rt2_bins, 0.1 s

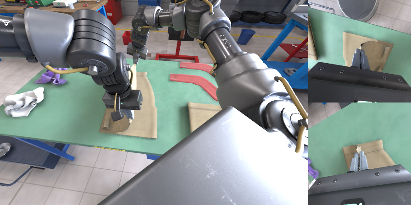R 729 -328 909, 42 2 -91, -62 -72 -31, 4. L 357 -104 958, -5 -5 -100, 67 74 -7, 2. Base. Head -35 52. Camera 112 -43 1339, 51 -35 -79, -57 -82 0

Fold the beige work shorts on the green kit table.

0 126 125 123 130 127 129 253 123 123 120 126 128 128 253 128 128 128 128 128
